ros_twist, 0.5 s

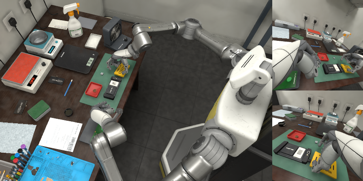R 672 -3 45, -3 40 -91, 98 18 5, 38, tips 13 14 127, 16 88 129, 7 47 80, -11 43 71. L 581 228 117, 24 -78 -57, -96 -29 0, 0, tips 23 -48 87, 19 -52 135, 6 -47 80, -11 -44 71. Camera 191 632 1109, 26 -46 -85, -86 -51 1

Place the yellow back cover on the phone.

right_twist: {linear: {x: -0.013, y: -0.089, z: -0.002}, angular: {x: 0.17, y: 0.10, z: -0.01}}
right_gripper: {position: 0.038}
right_thumb: {thumb_x: 0.000, thumb_y: 0.000, thumb_z: 0.000}
right_index: {index_x: 0.000, index_y: 0.000, index_z: 0.000}
right_middle: {middle_x: 0.000, middle_y: 0.000, middle_z: 0.000}
right_ring: {ring_x: 0.000, ring_y: 0.000, ring_z: 0.000}
left_twist: {linear: {x: 0.000, y: 0.000, z: 0.000}, angular: {x: 0.00, y: 0.00, z: 0.00}}
left_gripper: {position: 0.000}
left_thumb: {thumb_x: 0.000, thumb_y: 0.000, thumb_z: 0.000}
left_index: {index_x: 0.000, index_y: 0.000, index_z: 0.000}
left_middle: {middle_x: 0.000, middle_y: 0.000, middle_z: 0.000}
left_ring: {ring_x: 0.000, ring_y: 0.000, ring_z: 0.000}
